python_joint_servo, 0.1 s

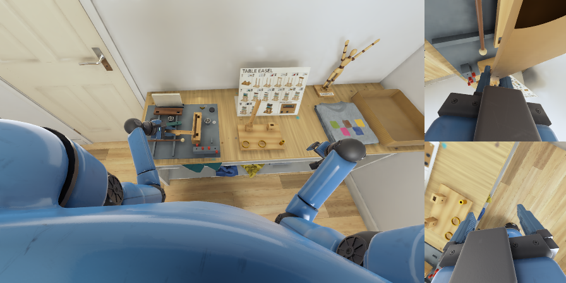R joints 26 6 121 0 -103 11, 474 -406 944, 35 -17 -92, -59 -81 -8, 94. L joints 35 5 99 40 -93 64, 501 331 863, 47 -46 -75, 88 16 45, 23. Torso joints 685. Base. Camera 94 14 1593, 47 10 -88, 21 -98 0
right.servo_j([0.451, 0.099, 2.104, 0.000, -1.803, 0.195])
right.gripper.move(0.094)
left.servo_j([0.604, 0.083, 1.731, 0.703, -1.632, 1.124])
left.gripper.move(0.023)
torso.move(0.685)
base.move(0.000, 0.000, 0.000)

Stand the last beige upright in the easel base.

left.servo_j([0.491, 0.047, 1.842, 0.618, -1.601, 1.109])
left.gripper.move(0.000)
